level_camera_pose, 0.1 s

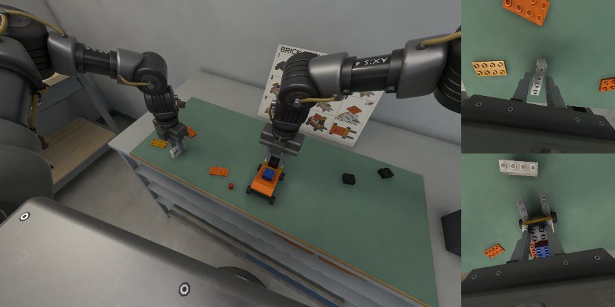R 142 480 355, 0 100 -1, 89 0 -46, 30. L -198 528 450, 0 100 0, 83 0 -56, 29. Base. Head 19 52. Camera 584, 0 78 62, 100 0 0
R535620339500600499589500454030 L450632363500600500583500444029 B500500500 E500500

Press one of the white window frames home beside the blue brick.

R536620339500600499589500454000 L451632363500600500583500444029
